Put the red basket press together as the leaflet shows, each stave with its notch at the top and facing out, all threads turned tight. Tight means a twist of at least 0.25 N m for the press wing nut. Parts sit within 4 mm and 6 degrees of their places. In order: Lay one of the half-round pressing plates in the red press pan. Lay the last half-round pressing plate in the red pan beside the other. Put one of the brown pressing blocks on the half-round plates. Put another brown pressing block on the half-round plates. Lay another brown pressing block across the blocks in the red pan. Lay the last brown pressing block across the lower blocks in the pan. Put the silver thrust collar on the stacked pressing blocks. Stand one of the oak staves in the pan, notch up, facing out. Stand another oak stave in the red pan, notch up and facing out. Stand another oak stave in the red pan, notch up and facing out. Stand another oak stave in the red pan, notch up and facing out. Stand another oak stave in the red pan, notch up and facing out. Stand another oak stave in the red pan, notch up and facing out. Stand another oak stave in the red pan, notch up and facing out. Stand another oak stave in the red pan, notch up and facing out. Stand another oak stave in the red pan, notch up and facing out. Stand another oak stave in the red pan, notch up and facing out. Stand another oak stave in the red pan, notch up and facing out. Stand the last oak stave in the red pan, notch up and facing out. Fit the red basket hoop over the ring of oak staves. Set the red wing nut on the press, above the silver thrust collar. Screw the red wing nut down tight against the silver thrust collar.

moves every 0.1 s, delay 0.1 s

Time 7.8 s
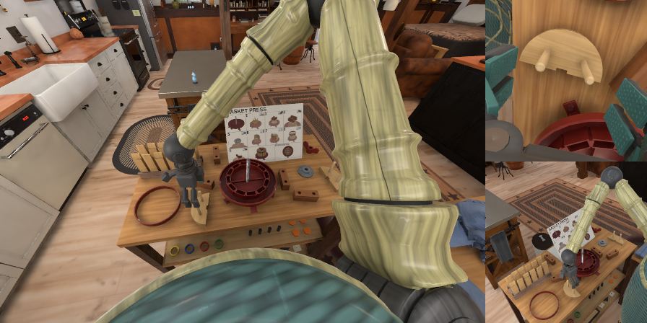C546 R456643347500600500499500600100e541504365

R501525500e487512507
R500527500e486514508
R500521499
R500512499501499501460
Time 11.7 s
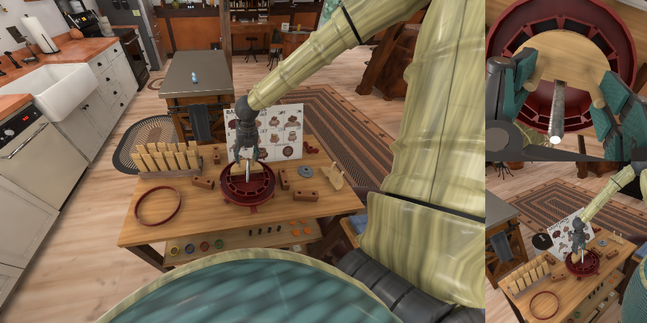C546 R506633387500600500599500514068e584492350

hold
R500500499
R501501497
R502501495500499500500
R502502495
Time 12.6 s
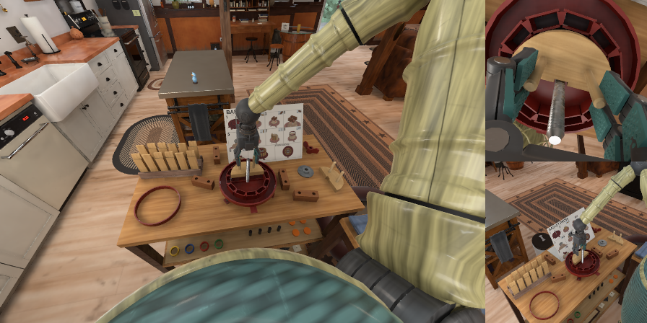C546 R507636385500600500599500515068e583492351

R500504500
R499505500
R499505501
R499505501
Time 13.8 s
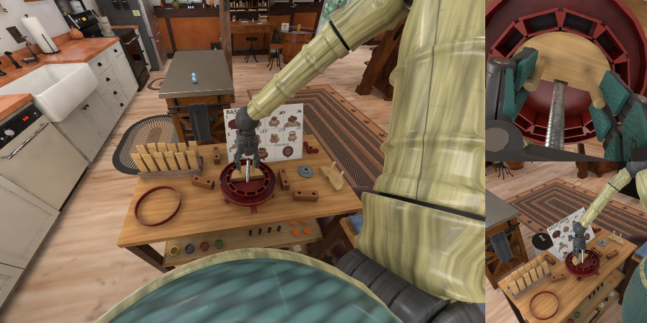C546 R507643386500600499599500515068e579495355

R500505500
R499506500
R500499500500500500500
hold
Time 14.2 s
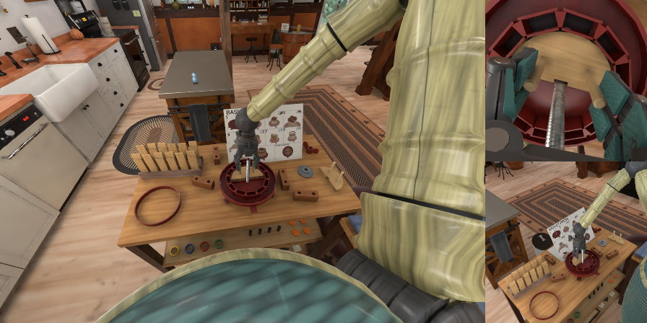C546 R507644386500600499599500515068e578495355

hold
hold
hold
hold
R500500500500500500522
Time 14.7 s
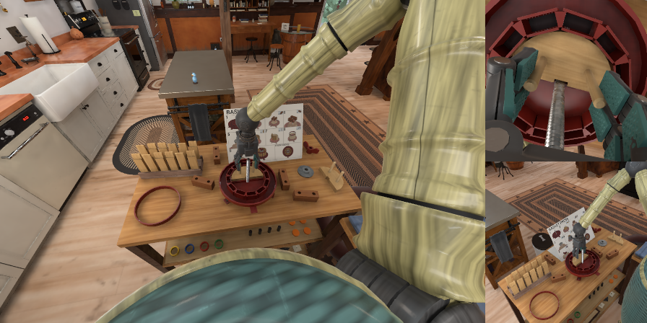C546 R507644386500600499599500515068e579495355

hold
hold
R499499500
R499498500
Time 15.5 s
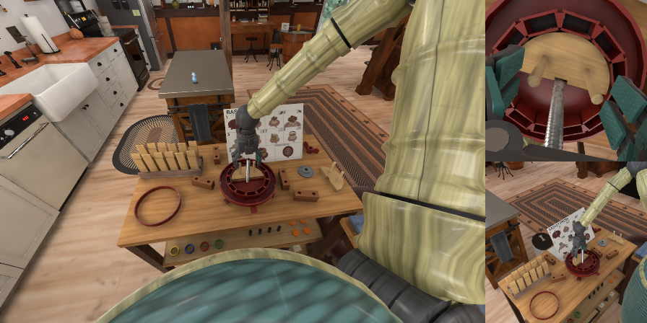C546 R507638386500600499599500515090e583491350

R513450499500495500500e538488473
R527459500500490500510e547496474
R544482502500482500500e556510480
R556502503500476499500e561523485
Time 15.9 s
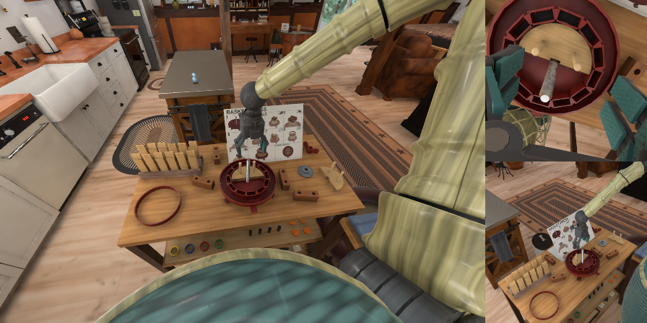C546 R518619386499600500595501531100e603490340

R560513503500474499500e561530485
R560515502500474499500e560532482
R560514501500475499500e557533479
R561514502500475498500e555534475
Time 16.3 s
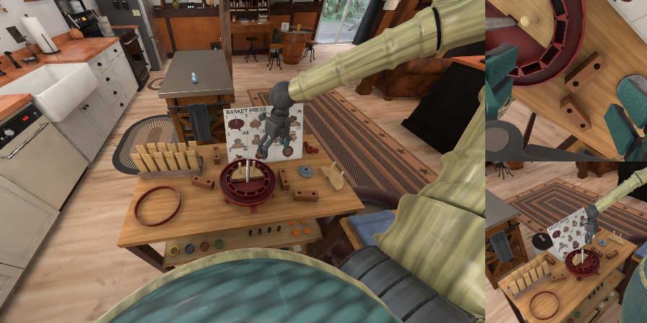C546 R540624387499600500579501561100e630504331

R561515502500474498500e552537472
R557515502500476498500e547536471
R545511501500481499500
R533508501500486499500
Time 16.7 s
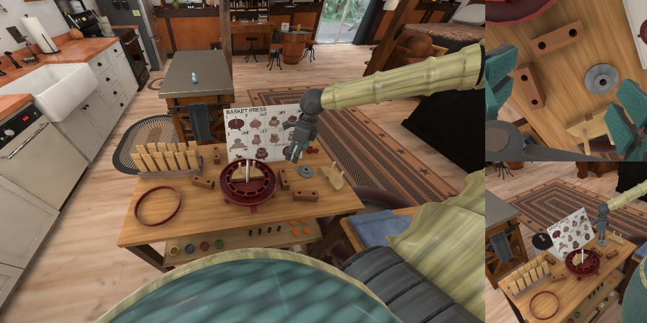C546 R566630388498600500550501587100e650520318

R528507501500488498500e512506486
R526507500500488498500e493477490
R528506500500487498500e472448493
R530506501500487498500e465444495
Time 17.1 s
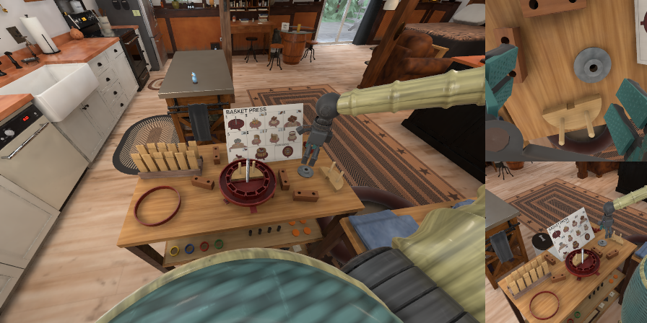C546 R577634388499600500535500594100e648512313

R530506501500487499500e470458496
R534506501500486500500e477469496
R544510501500482500500e481475496
R554513502500478499500e486482497
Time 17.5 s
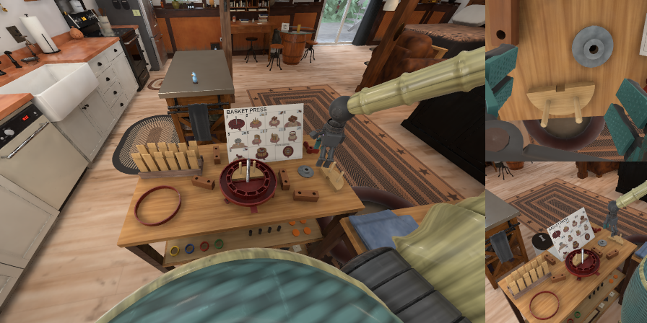C546 R592636388499600500514500599100e639497312

R554512502500477499500e492489498
R548510502500479499500e495494499
R534507501500485500500e495496502
R521505500500491500500e493495504
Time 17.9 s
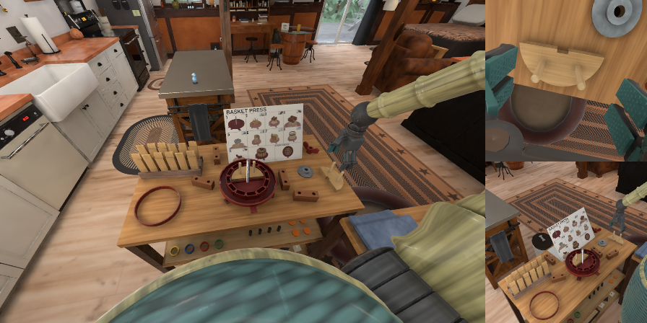C546 R614642389499600500482500598100e637495311

R509501500500495499500
hold
hold
hold
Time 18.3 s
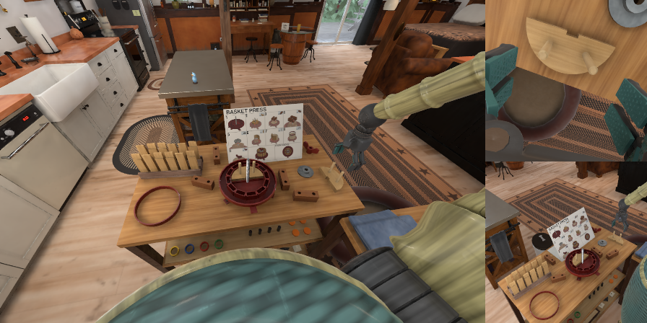C546 R618643389499600500476500597100e636494312

R495509499500501500500e488497512
R491519498500502500500e477495525
R491526498e473498533
R494528499e479505532
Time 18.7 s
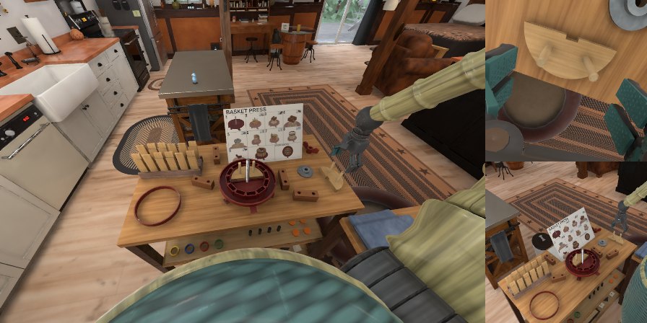C546 R616648389500600500478500597100e627493321

R498523499
R500514499500501500460
R500505499500500500460
R499500500500500500460
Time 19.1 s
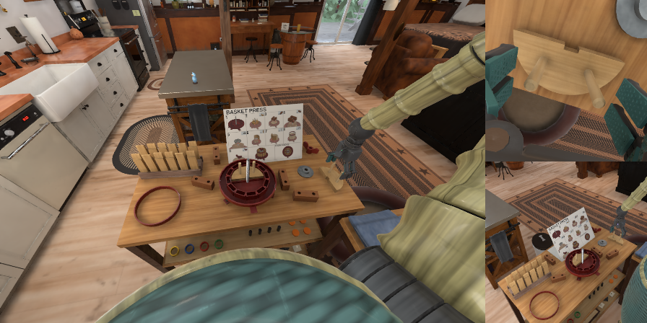C546 R615657388500600499478501598087e624496327

R498499500501500500460
R499498499501500500490
R500491499500500500490
R498482499500501500490
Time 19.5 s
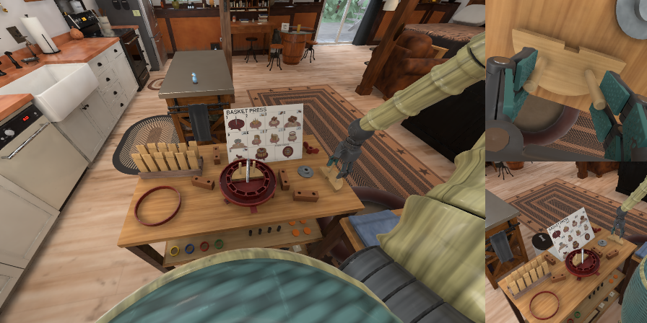C546 R615657388500600500478500598068e625495326

R489469498500505500500
R478460495500510500500
R462463491500516500500
R448470489500522500500
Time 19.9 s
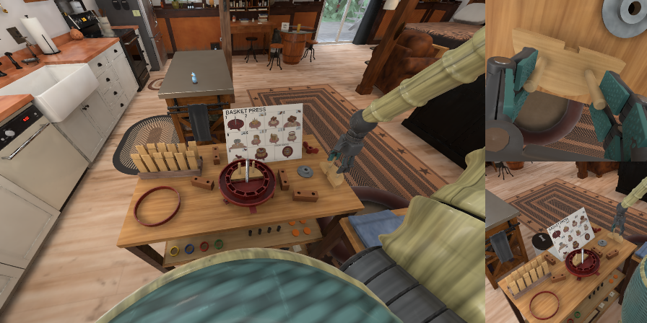C546 R605642387499600500493500600068e614483320

R441478488499524500500
R440483487500524500500
R442488485500526500500
R443492484500528501500
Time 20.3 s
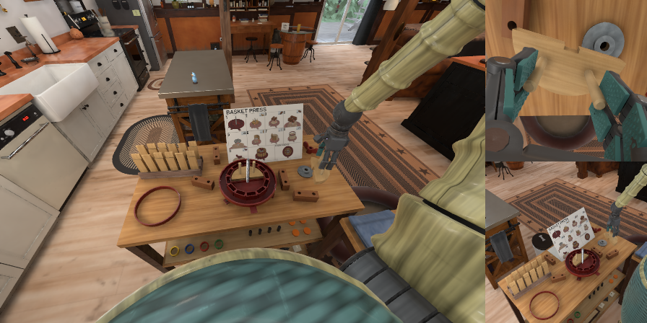C546 R585634382501600501525499597068e590471323

R442496484500528501500
R440497483500527501500
R439496482500526501500
R440497482500526501500
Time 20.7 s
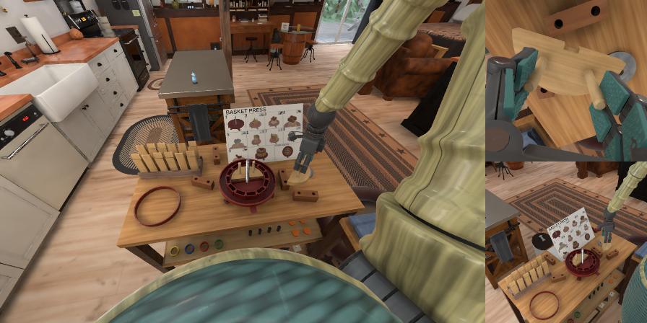C546 R559632375501600501562499578068e562465323

R441498483499526501500
R440499484499526501500
R439498485500527501500
R439499486500528501500
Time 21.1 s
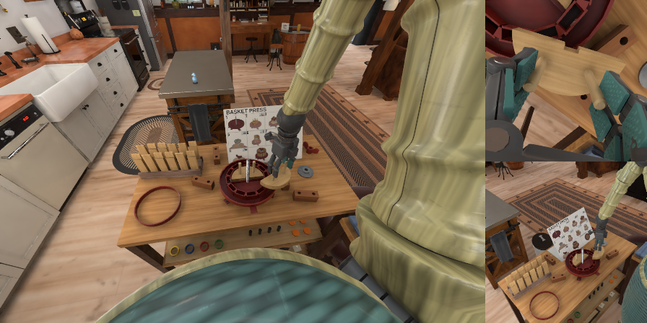C546 R533632368501600500588499548068e535463319

R444501490500525502500
R452504497500520502500
R469505506500512501500
R484505512
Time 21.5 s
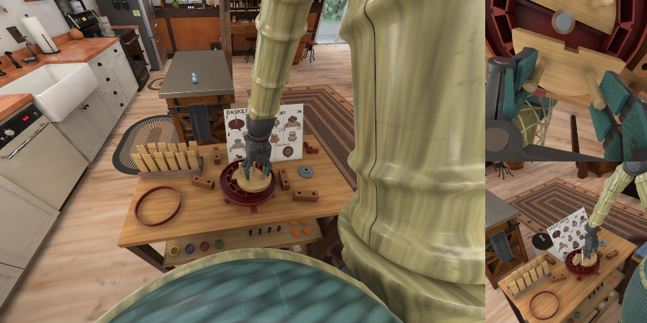C546 R512632366501600500599499516068e517466316

R493503509
hold
hold
hold
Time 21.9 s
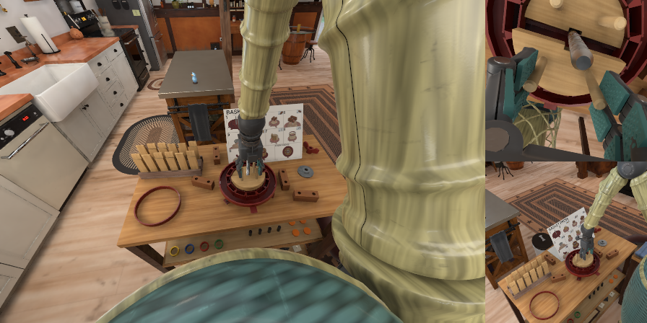C546 R509634369500600500599500514068e517467318

hold
R500501502
R500502504499500501500
R500503503
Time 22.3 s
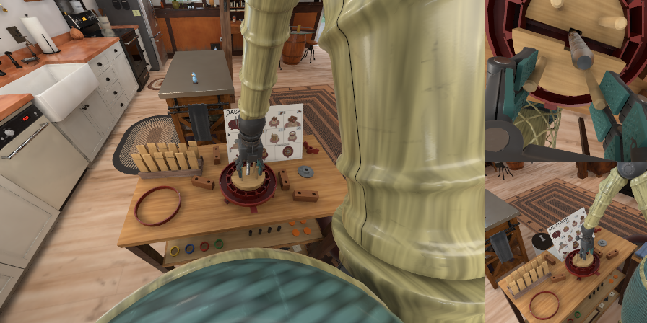C546 R509634369500600500599500514068e517467319

R500504502
R500504500
R499504500
R499504500
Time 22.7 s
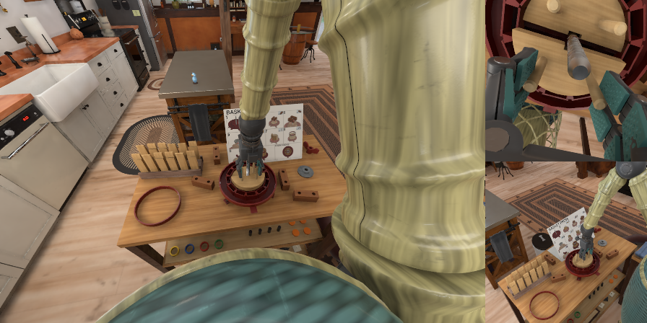C546 R509636370500600499599501514068e518469322

R500505499
R500505499
R500505499
R500505499
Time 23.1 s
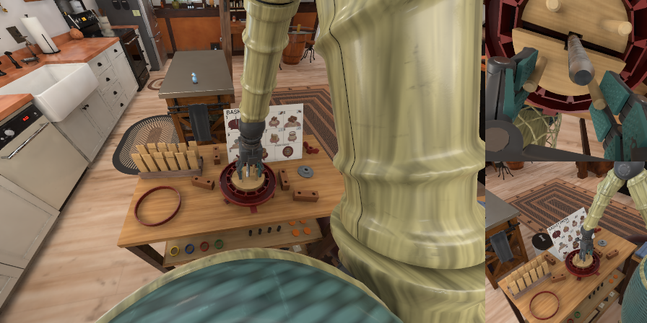C546 R509638370499600499599501514068e517470324

R500505499
R500505499
R500504499
R499505499
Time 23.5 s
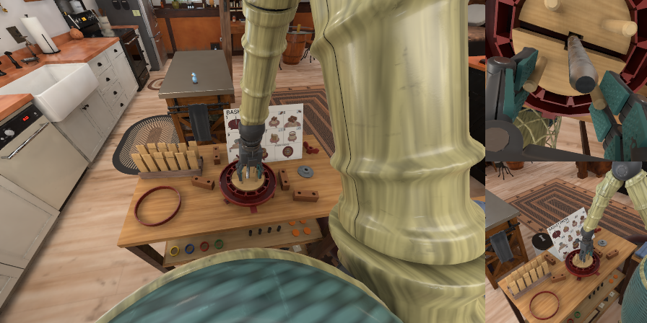C546 R509641370500600500599500514068e517471326

R499505499
R500505499
R500505499
R500505499
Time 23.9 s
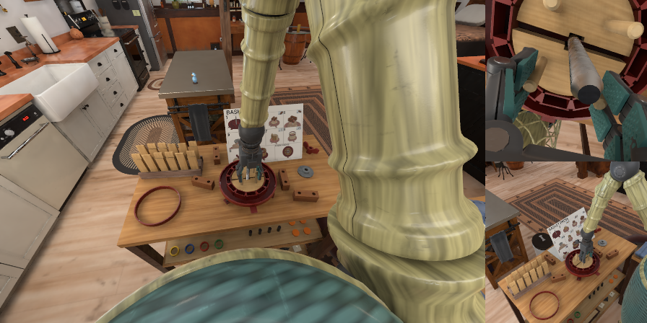C546 R509643370500600500599500514068e516473328

R499505499
R499506499
R500499499
hold
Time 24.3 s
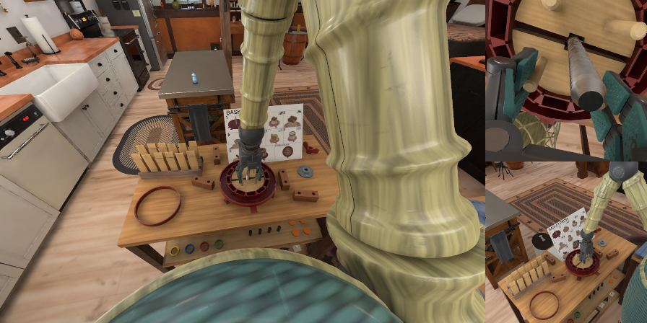C546 R509644370500600500599500514068e516473328

hold
hold
hold
hold
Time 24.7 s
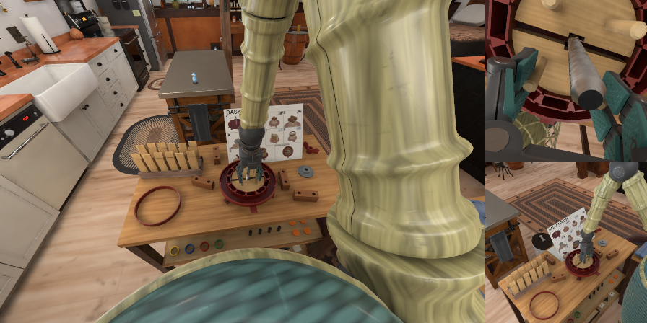C546 R509644370500600500599500514068e516473328

R499500499500499500522
hold
hold
R501498500
